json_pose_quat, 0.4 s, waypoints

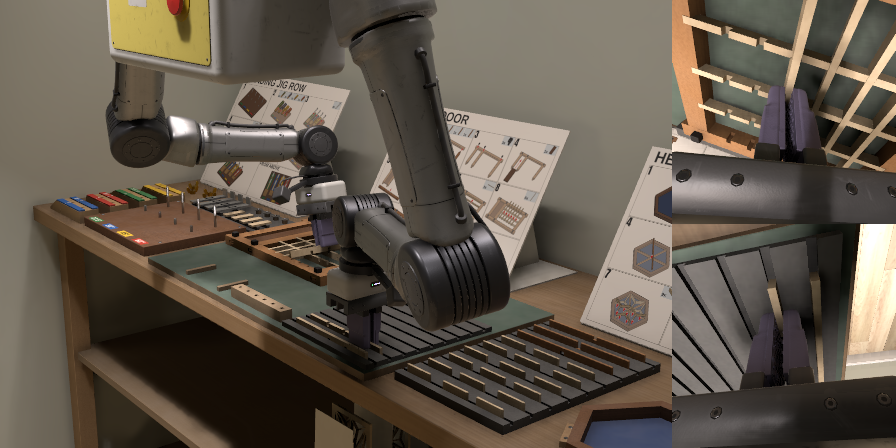R 186 -54 34, 1 0 -100, -100 0 -1, 5. L 397 325 51, -3 -26 -96, -2 96 -26, 4. Base. Camera -652 -1125 581, 57 78 -27, 80 -59 -1
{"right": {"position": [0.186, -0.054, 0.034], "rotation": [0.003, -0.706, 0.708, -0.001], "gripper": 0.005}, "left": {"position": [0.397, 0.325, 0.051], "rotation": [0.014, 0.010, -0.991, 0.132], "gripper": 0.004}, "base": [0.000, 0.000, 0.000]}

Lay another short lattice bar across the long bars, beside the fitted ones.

{"right": {"position": [0.187, -0.054, 0.034], "gripper": 0.000}, "left": {"position": [0.402, 0.326, 0.048], "rotation": [0.000, 0.005, -0.991, 0.132], "gripper": 0.000}}
